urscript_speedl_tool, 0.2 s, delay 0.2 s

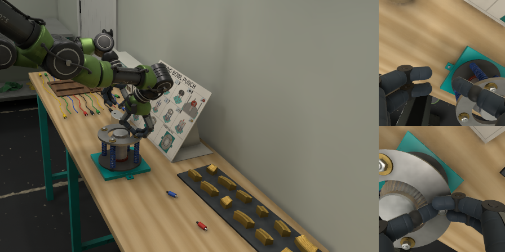R -127 652 1218, 1 100 0, 97 -1 -26, 1, tips 0 -13 129, 12 -2 125, -12 12 131. L -226 619 1373, 0 100 0, 80 0 -61, 24, tips 0 21 129, 12 -20 131, -12 -19 130. Base. Camera 783, 4 44 90, 100 -9 0

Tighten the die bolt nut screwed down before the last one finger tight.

speedl(in_tool([0.000, 0.000, 0.000, 0.00, 0.00, 0.00]), a=5) # right
rq_move(255) # right
set_thumb([0.000, 0.002, 0.005]) # right
set_index([0.000, -0.006, -0.001]) # right
set_middle([0.000, -0.009, -0.007]) # right
speedl(in_tool([0.000, 0.000, 0.000, 0.00, 0.00, 0.00]), a=5) # left
rq_move(206) # left
set_thumb([0.000, 0.000, 0.000]) # left
set_index([0.000, 0.000, 0.000]) # left
set_middle([0.000, 0.000, 0.000]) # left
set_base([0.000, 0.000, 0.00])
